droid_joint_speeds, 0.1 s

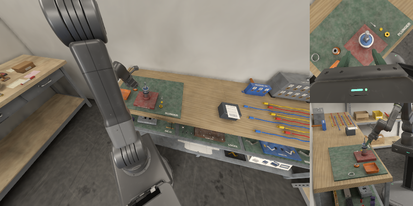R joints 6 32 108 -46 43 -68, 483 -198 176, 7 -50 -87, -99 -13 0, 66. Torso joints 532. Base. Camera -101 -35 708, 56 -29 -77, -46 -89 0

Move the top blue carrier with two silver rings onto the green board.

[0.34, -0.06, -0.02, -0.02, -0.11, -0.31, 0.40, 0.000, 0.000, 0.000, 0.00]
